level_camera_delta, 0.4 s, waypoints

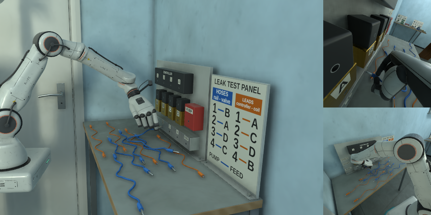R -28 401 1328, 29 95 12, 39 0 -92, 0, tips 25 52 154, 26 78 156, 9 64 88, -15 61 79, -31 60 72. Base. Camera 436, 0 21 98, 100 -2 0

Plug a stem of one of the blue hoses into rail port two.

R502495502500503498500t502518490i504481487m500500501r500500500l500500500 B500500500
